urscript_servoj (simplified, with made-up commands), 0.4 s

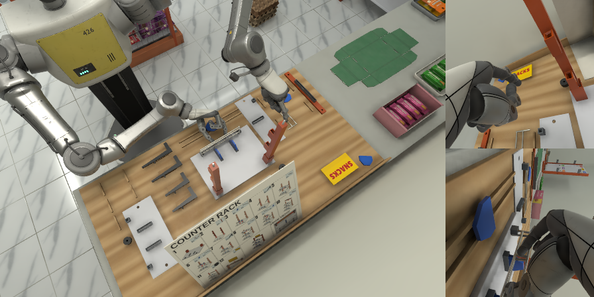R joints 69 8 -91 99 -3 -63 24, 557 260 843, 83 1 -55, 2 100 5, 29, tips 13 20 134, 16 81 135, 7 49 68, -11 46 60. L joints 88 95 -100 124 48 -56 88, 622 448 968, 10 3 -99, -93 -35 -11, 0, tips 27 -85 102, 31 -118 131, 6 -44 70, -11 -41 63. Torso joints 631. Base. Camera 920 67 1701, -33 19 -92, 54 84 -2
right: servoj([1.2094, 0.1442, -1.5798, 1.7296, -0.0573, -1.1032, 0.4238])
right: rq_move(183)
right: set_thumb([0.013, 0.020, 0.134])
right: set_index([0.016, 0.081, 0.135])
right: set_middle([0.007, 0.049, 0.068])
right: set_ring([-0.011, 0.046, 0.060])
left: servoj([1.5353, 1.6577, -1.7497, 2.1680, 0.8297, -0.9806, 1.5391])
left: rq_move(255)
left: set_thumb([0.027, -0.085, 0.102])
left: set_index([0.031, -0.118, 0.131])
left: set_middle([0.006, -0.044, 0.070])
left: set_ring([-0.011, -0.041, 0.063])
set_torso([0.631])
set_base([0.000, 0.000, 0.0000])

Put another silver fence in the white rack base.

right: servoj([1.2089, 0.1454, -1.5796, 1.7303, -0.0578, -1.1011, 0.4242])
right: rq_move(149)
right: set_thumb([0.011, 0.008, 0.134])
right: set_index([0.017, 0.094, 0.135])
right: set_middle([0.007, 0.048, 0.076])
right: set_ring([-0.011, 0.044, 0.068])
left: set_thumb([0.028, -0.086, 0.102])
left: set_middle([0.006, -0.044, 0.069])
set_base([0.000, 0.000, -0.0001])
